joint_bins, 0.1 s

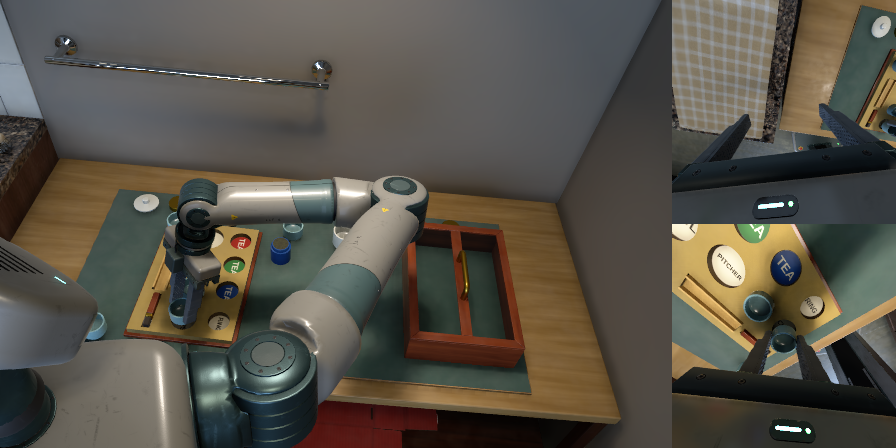R joints 76 45 -87 127 -94 78 -32, 448 -134 70, -10 23 -97, -92 -38 1, 46. L joints 99 42 -82 90 -84 104 -131, 648 275 280, 0 0 -100, 0 -100 0, 128. Torso joints 687. Base. Camera -227 -185 1015, 64 -24 -73, -27 -96 8

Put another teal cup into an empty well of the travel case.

127 128 127 127 127 127 127 71 128 128 128 128 128 128 128 255 128 128 128 128
